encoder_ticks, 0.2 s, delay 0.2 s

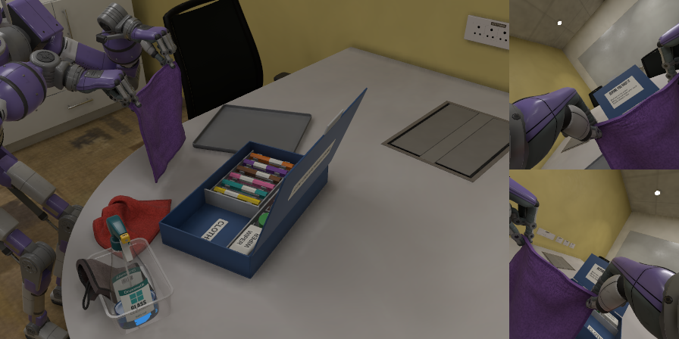R joints 127 41 -85 131 30 -77 87, 547 -20 267, 49 21 -84, 84 14 52, 0, tips 16 38 125, 17 54 126, 6 45 63, -10 43 56. L joints 73 35 -9 135 32 -88 27, 550 181 291, 56 -11 -82, -80 16 -57, 0, tips 15 -38 126, 16 -53 126, 6 -45 63, -10 -43 56. Torso joints 319. Base. Camera 1231 -1020 847, -29 78 -56, 95 32 -4
3496,2520,1080,3538,2385,1177,3043,0,16,38,125,17,54,126,6,45,63,-10,43,56,2873,2448,1941,3585,2412,1048,2351,0,15,-38,126,16,-53,126,6,-45,63,-10,-43,56,319,0,0,2048

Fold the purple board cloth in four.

3520,2477,1060,3539,2347,1090,3026,0,17,63,115,20,29,115,6,44,63,-10,42,56,2844,2446,1935,3602,2373,1051,2366,0,18,-65,115,21,-28,115,6,-45,63,-10,-43,56,319,0,0,2048
